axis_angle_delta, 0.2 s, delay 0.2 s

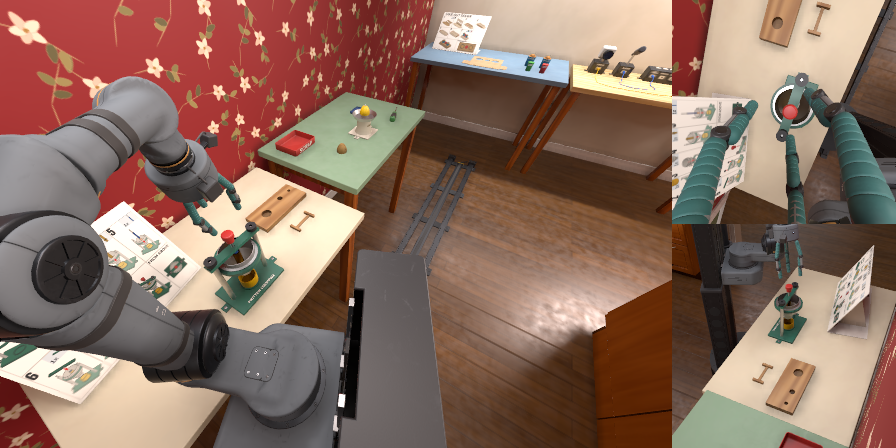R 290 -291 324, 11 -29 -95, -82 -57 8, 80. Base. Camera -49 92 757, 9 -66 -74, -99 -14 0

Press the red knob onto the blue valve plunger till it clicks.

position: 0.0 -0.1 0.5; rotation: -1.00 0.06 0.00 2.5
base: 0.0 0.0 0.0
